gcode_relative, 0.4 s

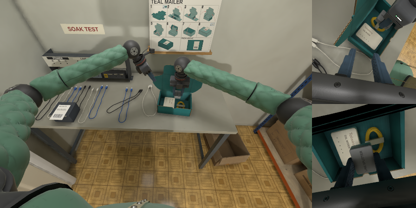R 790 -5 126, 0 0 -100, 2 -100 0, 38. L 794 156 225, 12 -48 -87, -89 -45 12, 34. Base. Head 10 48. Camera 144 17 736, 65 12 -75, 18 -98 0

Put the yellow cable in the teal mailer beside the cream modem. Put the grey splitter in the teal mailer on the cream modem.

T1 G91 G1 X1.1 Y43.7 Z-1.9 A0.0 B0.0 C0.0 S30.0
T2 G91 G1 X38.0 Y21.9 Z-7.8 A-4.7 B-5.9 C-14.5 S34.0
